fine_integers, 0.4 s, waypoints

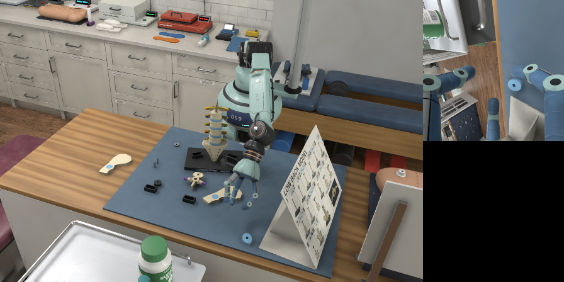R 796 196 124, 72 -10 -69, -52 58 -63, 57, tips 0 -37 147, 31 18 146, -31 18 146. Base. Camera 1755 451 1054, -77 -28 -57, -36 93 3
79623,19585,12368,-10509,21585,-5764,5667,0,-3655,14658,3147,1794,14650,-3149,1794,14633,0,0,0

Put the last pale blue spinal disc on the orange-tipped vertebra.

81234,24285,7168,-16555,17224,-7366,5703,0,-3622,14646,3176,1801,14656,-3178,1803,14639,-6,18,0
